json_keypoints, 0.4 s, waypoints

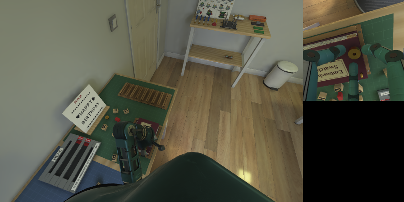R 261 -238 80, 0 1 -100, 45 89 1, 34, tips 0 -25 152, 22 13 153, -22 13 152. Base. Head -52 52. Camera 77 -59 769, 39 -49 -78, -78 -62 0
{"arm": {"points": [261.2, -238.7, 199.9, 248.9, -262.1, 79.7, 273.2, -213.4, 80.1], "thumb": [0.0, -25.5, 152.4], "index": [22.3, 12.9, 153.1], "middle": [-22.0, 12.7, 152.3]}, "base": [0.0, 0.0, 0.000], "head": [-0.900, 0.902]}

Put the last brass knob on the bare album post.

{"arm": {"points": [298.9, -234.3, 231.2, 294.5, -268.0, 112.7, 308.9, -214.3, 110.0], "thumb": [0.0, -26.6, 152.4], "index": [22.3, 12.9, 152.1], "middle": [-23.0, 12.7, 152.3]}, "base": [-0.1, 0.0, 0.000]}
